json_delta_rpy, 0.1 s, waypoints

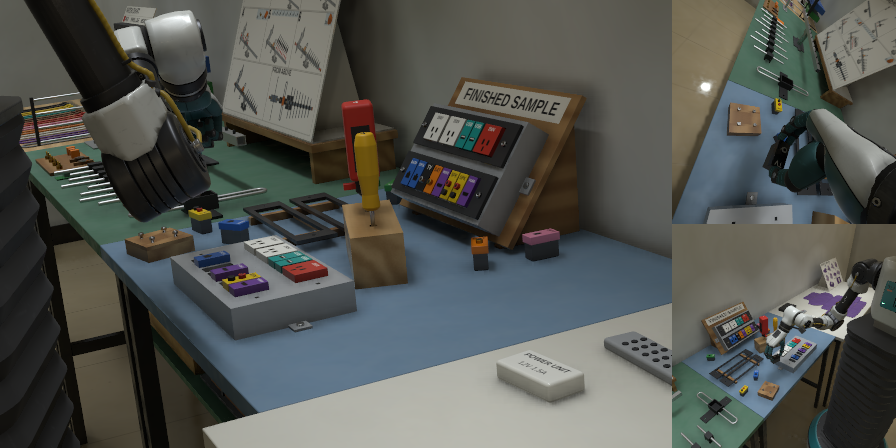R 423 -304 143, 0 0 -100, 100 0 0, 40, tips 15 20 124, 23 75 126, 7 75 125, -10 43 56, -22 42 51. Base. Camera -1195 -472 455, 97 -2 -25, -5 -99 -10

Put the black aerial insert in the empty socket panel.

{"arm": {"position": {"x": -1.2, "y": 0.8, "z": 0.7}, "rotation": {"roll": 0.0, "pitch": -0.2, "yaw": -0.6}, "grip": 0.27, "thumb": {"thumb_x": 1.1, "thumb_y": 16.5, "thumb_z": -3.0}, "index": {"index_x": -0.9, "index_y": -8.8, "index_z": -1.3}, "middle": {"middle_x": -0.4, "middle_y": -8.9, "middle_z": -2.1}, "ring": {"ring_x": -0.1, "ring_y": 0.3, "ring_z": -0.2}, "little": {"little_x": 0.7, "little_y": -0.9, "little_z": 0.7}}, "base": {"forward": 0.4, "left": -0.4, "turn_left": 0.1}}
